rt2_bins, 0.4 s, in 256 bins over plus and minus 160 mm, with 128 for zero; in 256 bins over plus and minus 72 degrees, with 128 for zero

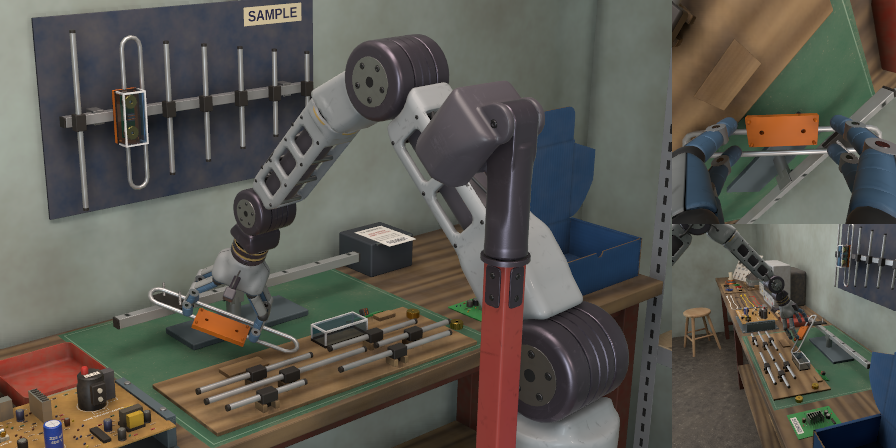R 1001 47 84, 47 3 -88, 64 67 37, 103, tips 18 -60 147, 18 60 146, -18 60 146, -18 -60 147. Base. Camera -450 968 806, 74 -60 -31, -63 -78 0

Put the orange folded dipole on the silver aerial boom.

0 134 127 114 128 127 128 45 128 128 128 128 128 128 128 128 128 128 128 128 128 128 128
